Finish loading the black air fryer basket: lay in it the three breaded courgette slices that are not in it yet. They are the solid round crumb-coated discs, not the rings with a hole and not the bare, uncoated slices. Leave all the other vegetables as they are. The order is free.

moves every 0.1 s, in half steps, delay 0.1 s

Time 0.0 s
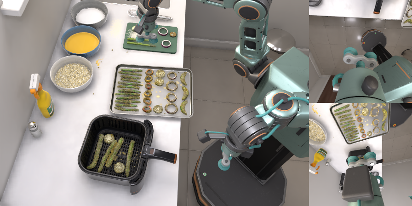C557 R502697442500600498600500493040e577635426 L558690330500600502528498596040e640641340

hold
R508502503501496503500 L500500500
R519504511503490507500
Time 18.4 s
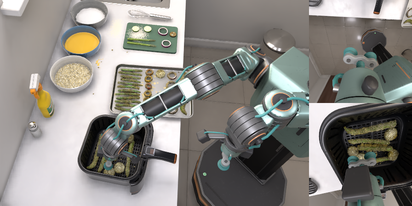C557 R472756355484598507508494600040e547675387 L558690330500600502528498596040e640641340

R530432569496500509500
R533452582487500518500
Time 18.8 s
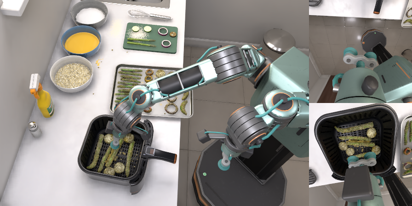C557 R479745372471596497508505600040e563658389 L558690330500600502528498596040e640641340

R536496586476498527500e547444538
R536502586479500527500e532450544
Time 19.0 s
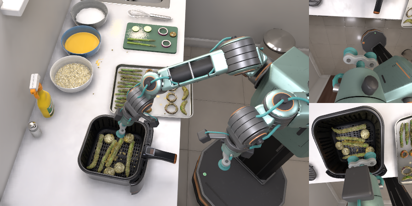C557 R484745381461591488506515599040e568652393 L558690330500600502528498596040e640641340

R538504592482500526500
R542504597490502518500
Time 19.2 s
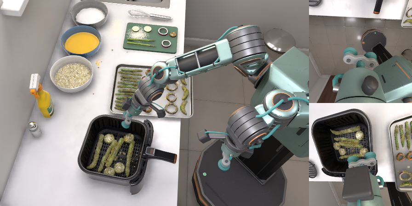C557 R488745392451585481504523597040e571647398 L558690330500600502528498596040e640640340

R544506598500504507500
R542506600508504503500
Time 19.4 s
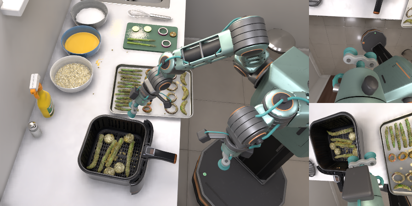C557 R493745403448583482504524597040e572644403 L558690330500600502528498596040e640640340

R542508600510506500500e506488519
R542510597511508498500e503494514
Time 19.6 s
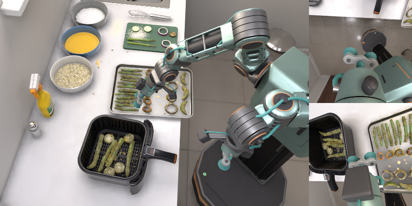C557 R497746414447584485506521598040e573642405 L558690330500600502528498596040e640640340

R541514599514506497500e497492525
R542518600513506495500e488490535
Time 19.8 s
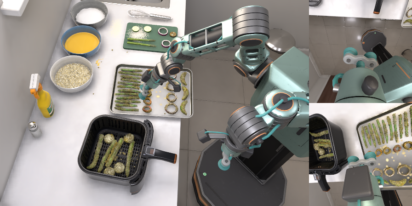C557 R502747425447584491508516598040e573641409 L558690330500600502528498596040e640641340

R542520600512506489500
R541522599514506480500
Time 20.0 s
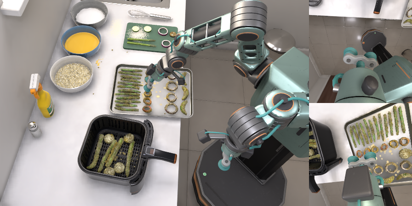C557 R507750436450587496511511599040e571640414 L558690330500600502528498596040e640641340

R540526596513506470500
R540530593512506469500
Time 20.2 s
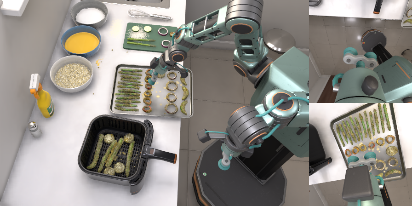C557 R512752447459591501514505599040e568640419 L558690330500600502528498596040e640641340

R538530589509506472500
R530524572506504480500
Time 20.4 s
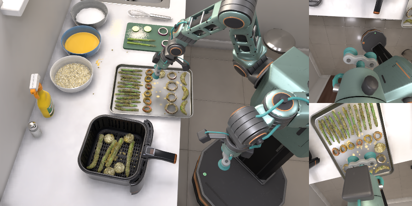C557 R516756456469595504516501599040e563640425 L558690330500600502528498596040e640641340

R522518552504502488500
R512510528
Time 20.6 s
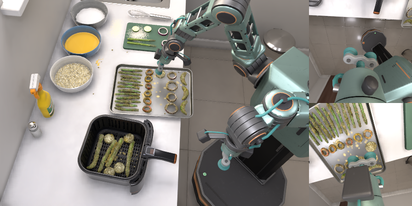C557 R518758463474596506516499599040e561641429 L558690330500600502528498596040e640641340

hold
R500498500503500499500
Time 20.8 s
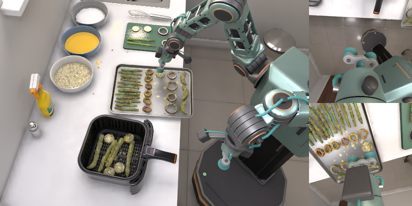C557 R519758464474596506517499599040e560641430 L558690330500600502528498596040e640641340

hold
R500502500498500499460
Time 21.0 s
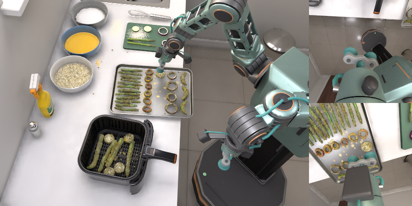C557 R519758464474596507517498599040e560641429 L558690330500600502528498596040e640641340

R500518500495500497500
R500536500492500494500
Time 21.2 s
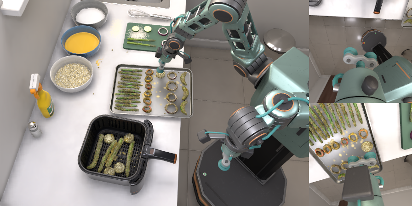C557 R519760464475597505517499599040e559642431 L558690330500600502528498596040e640641340

R498554499488498489500
R497564501483498486500
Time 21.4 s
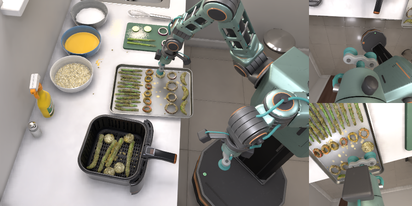C557 R519766463479598501516503599000e553645435 L558690330500600502528498596040e640641340

R499562502484498489500
R500550500489498495500
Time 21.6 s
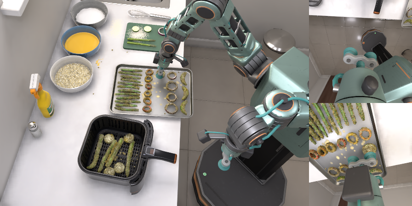C557 R518773464484599494516509598000e546649442 L558690330500600502528498596040e640641340

R503536499
R501522498
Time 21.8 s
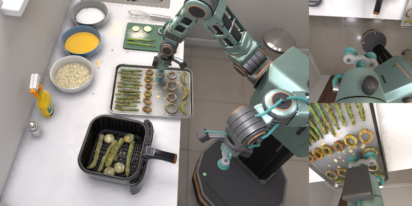C557 R519777464485598492515511598000e543652445 L558690330500600502528498596040e640641340

R501512498
hold
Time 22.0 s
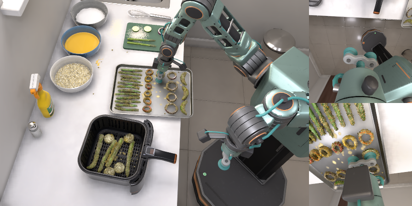C557 R519778464485598492515510598000e542653445 L558690330500600502528498596040e640641340

hold
hold
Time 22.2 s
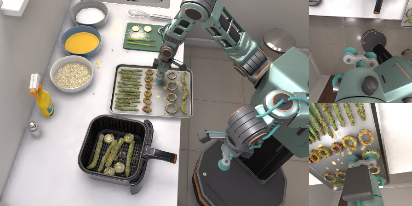C557 R519779464485599494516509598000e541654444 L558690330500600502528498596040e640641340

R499478494496500502500
R494454484495500507500
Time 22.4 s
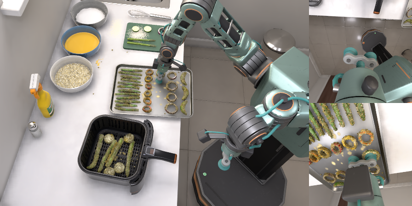C557 R519777463484599495516508598000e543652442 L558690330500600502528498596040e640641340

R484438460497500515500
R473434437498500523500
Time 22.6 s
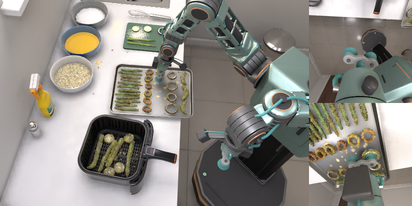C557 R517770459480598496516507598000e549647437 L558690330500600502528498596040e640641340

R466436423500500532500e563466434
R463442416498500535500e561476430
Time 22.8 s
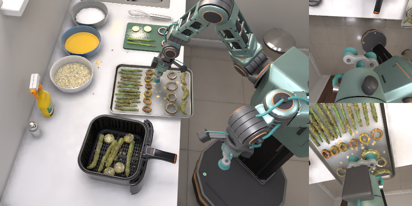C557 R513763451469595499516506599000e556644427 L558690330500600502528498596040e640641340

R460444414495498535500
R460446414492496533500
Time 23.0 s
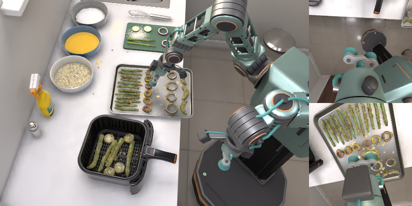C557 R509757441457590500515507599000e563642417 L558690330500600502528498596040e640641340

R460450411487496522500
R459456408482494512500
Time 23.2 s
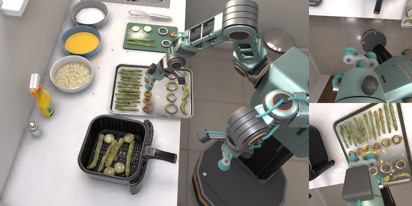C557 R504751431449586498514511598000e570642410 L558690330500600502528498596040e640641340

R457462407481492506500
R457466404481492504500
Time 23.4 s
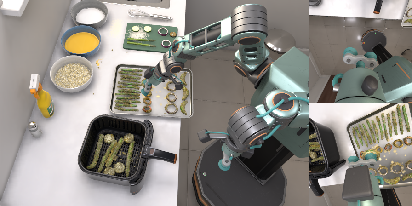C557 R500747421447585493512516598000e573642407 L558690330500600502528498596040e640641340

R457474404480492501500
R456476402483494500500
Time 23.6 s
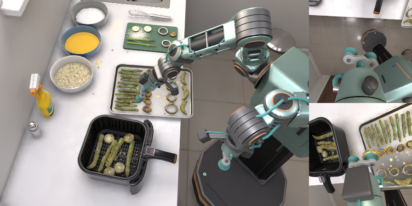C557 R495744410448584488511521597000e575643404 L558690330500600502528498596040e640641340

R456482402485494497500e488514482
R455486400489494492500
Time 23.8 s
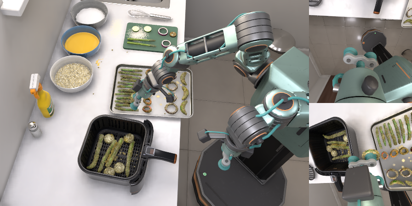C557 R490742399449585484511524596000e574645401 L558690330500600502528498596040e640641340

R455492400492494487500
R456496402493494483500
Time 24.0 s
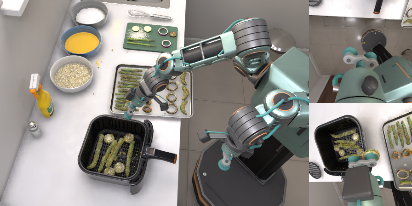C557 R485741388454587483511524596000e571647398 L558690330500600502528498596040e640641340

R455498403494496481500
R457500407494496484500
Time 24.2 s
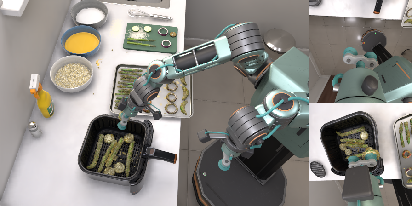C557 R480741377462591483513523596000e566651397 L558690330500600502528498596040e640641340

R466500426495496489500
R476498447495496494500
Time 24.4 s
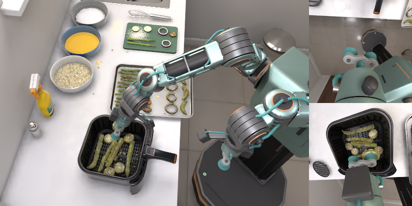C557 R476741368467593484513522597000e561654396 L558690330500600502528498596040e640641340

R488498472
hold
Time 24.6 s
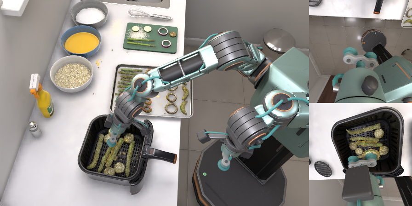C557 R475741365468593484513521597000e559656396 L558690330500600502528498596040e640641340

hold
R502500501492498502500
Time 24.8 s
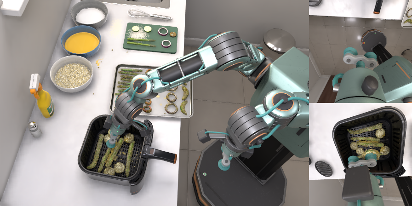C557 R475741365468593483513522597000e559656396 L558690330500600502528498596040e640641340

R500500500491498503500
R498500499491498503500
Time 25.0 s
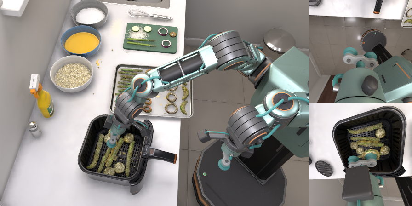C557 R475741365467593482513523596000e559656396 L558690330500600502528498596040e640641340

hold
R500502500493498500500
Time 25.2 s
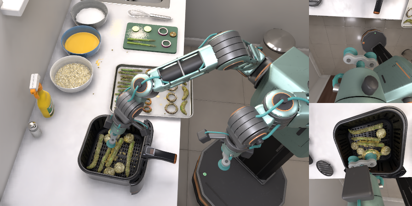C557 R475741364467593481513524596000e559656396 L558690330500600502528498596040e640641340

R505518496495496497500
R508536491498496492500
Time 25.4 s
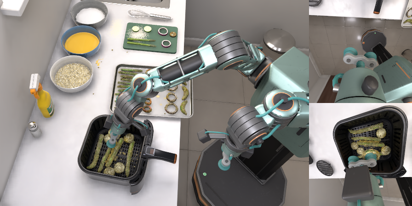C557 R475741364468593481513524596000e558656396 L558690330500600502528498596040e640641340

R511552488503498482500
R513562485504498476500
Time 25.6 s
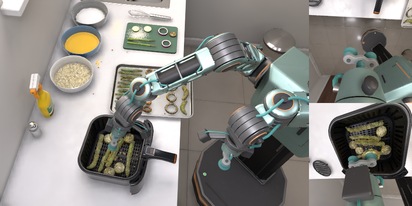C557 R477748363475596484514519597000e555659395 L558690330500600502528498596040e640641340

R514570483505498475500
R515572486504498476500
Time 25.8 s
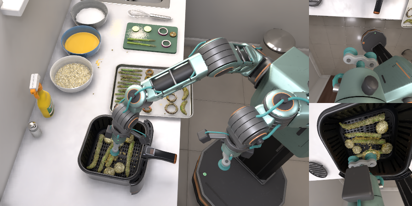C557 R478756361485598489515513598000e550665394 L558690330500600502528498596040e640641340

R512566486497498486500
R508556491492500497500
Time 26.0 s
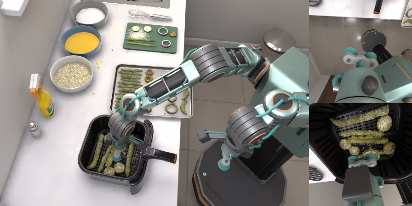C557 R480763360492599491515510598000e546670393 L558690330500600502528498596040e640641340

R506540495491500503500e498520482
R504524498491500506500e504512483
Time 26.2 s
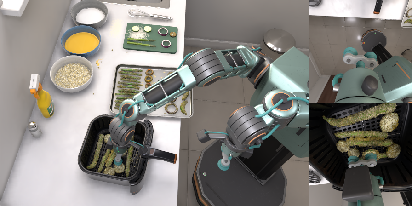C557 R480767359492599490516511598000e545671392 L558690330500600502528498596040e640641340

R501514498e499504497
Re497498505
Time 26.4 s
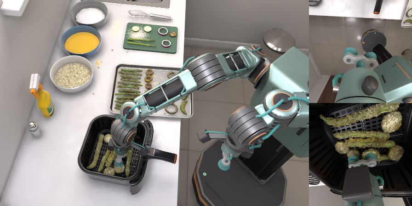C557 R481770359490599489516512598000e546673389 L558690330500600502528498596040e640641340

hold
hold
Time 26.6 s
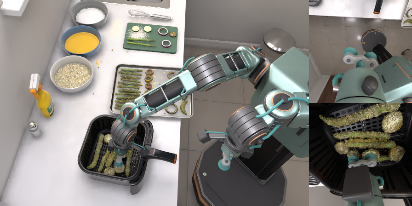C557 R481770359490599489516512598000e546673389 L558690330500600502528498596040e640641340

R500498500500500500530
hold
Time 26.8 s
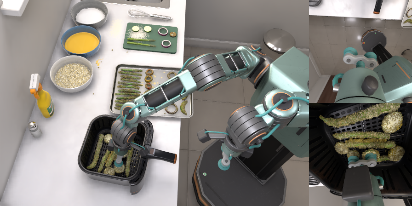C557 R481770359491599491516510598000e546674389 L558690330500600502528498596040e640641340

hold
hold
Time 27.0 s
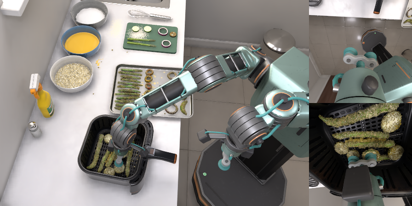C557 R481770359490599492516510598040e546674389 L558690330500600502528498596040e640641340

hold
hold
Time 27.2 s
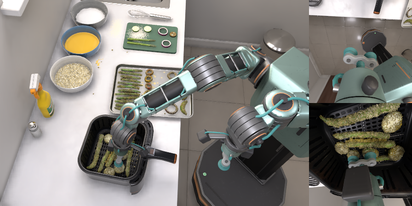C557 R480770359490599490516511598040e546673389 L558690330500600502528498596040e640641340

R501498498
R501486498
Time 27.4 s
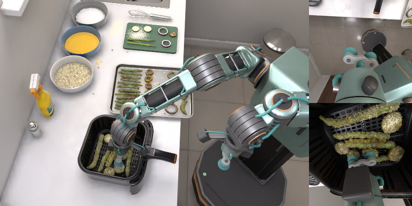C557 R481770359490599490516512598040e546673390 L558690330500600502528498596040e640641340

R500470500499500502500
R502448501494500508500
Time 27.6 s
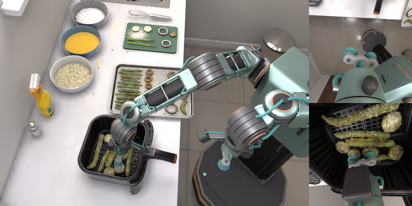C557 R480767359490599489516512598040e547671390 L558690330500600502528498596040e640641340

R503432499489500516500
R502426497487500522500
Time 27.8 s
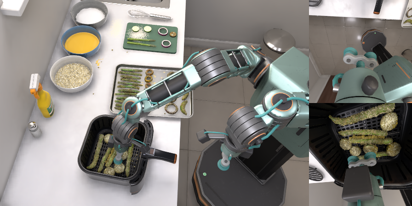C557 R481759359484597485515518597040e551666391 L558690330500600502528498596040e640641340

R503426495485500526500
R501426496483502527500
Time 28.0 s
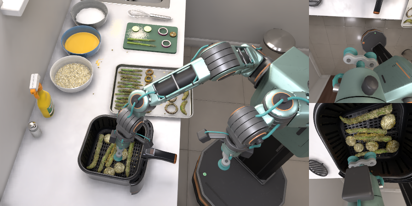C557 R481751358474594479513525596040e557660392 L558690330500600502528498596040e640641340

R501430496483502527500
R502430497483500527500
